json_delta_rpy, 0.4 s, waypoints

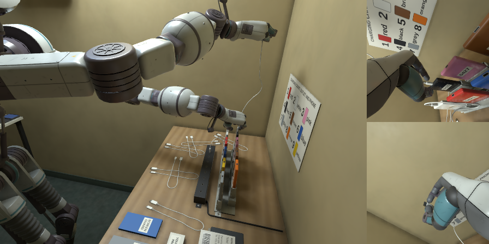R 1033 107 665, 68 68 -27, 71 -70 0, 2, tips 24 41 133, 27 71 136, 9 56 79. L 981 137 221, 29 59 -76, -96 21 -20, 11, tips 20 -37 153, 23 -81 155, 9 -54 84. Base. Camera 611 -797 718, 9 89 -44, 100 -10 2

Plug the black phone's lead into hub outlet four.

{"right": {"position": {"x": -0.4, "y": 1.5, "z": -8.0}, "rotation": {"roll": 0.0, "pitch": 0.1, "yaw": 0.0}, "grip": 0.00, "thumb": {"thumb_x": 1.4, "thumb_y": 8.9, "thumb_z": -4.0}, "index": {"index_x": 1.1, "index_y": -7.6, "index_z": -3.9}, "middle": {"middle_x": 0.0, "middle_y": 0.0, "middle_z": -0.1}}, "left": {"position": {"x": -90.0, "y": 24.3, "z": 15.0}, "rotation": {"roll": -15.5, "pitch": -0.4, "yaw": -0.6}, "grip": 0.12, "thumb": {"thumb_x": 0.9, "thumb_y": 2.6, "thumb_z": 0.2}, "index": {"index_x": -0.1, "index_y": -0.8, "index_z": 0.0}, "middle": {"middle_x": 0.0, "middle_y": 0.1, "middle_z": 7.7}}, "base": {"forward": 0.1, "left": -0.1, "turn_left": 0.0}}
